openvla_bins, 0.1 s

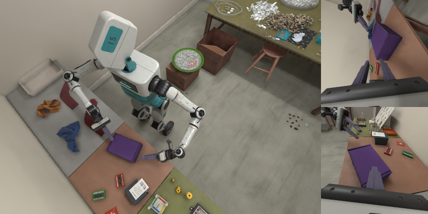R -367 240 1197, 47 84 26, -83 52 -19, 0. L -113 358 1124, -93 22 30, 33 7 94, 40. Base. Camera 1280, -7 -43 -90

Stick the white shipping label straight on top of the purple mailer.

122 129 127 128 129 128 0 135 143 121 124 134 115 80 128 128 128
